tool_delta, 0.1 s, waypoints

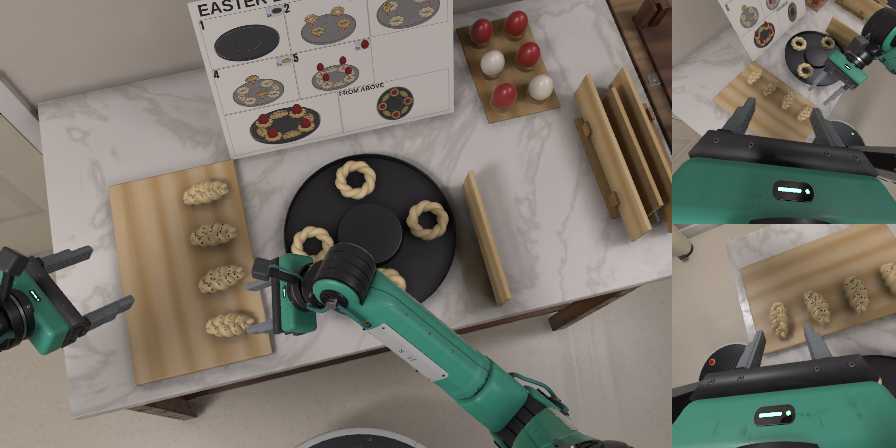R -137 1055 214, -67 74 -5, -7 0 100, 57. L -319 880 217, 54 68 50, 68 1 -74, 81. Base. Camera 1149, -1 95 32, 100 1 0

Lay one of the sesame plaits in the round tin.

R509495516502499498500 L492492485501505499500 B500500500
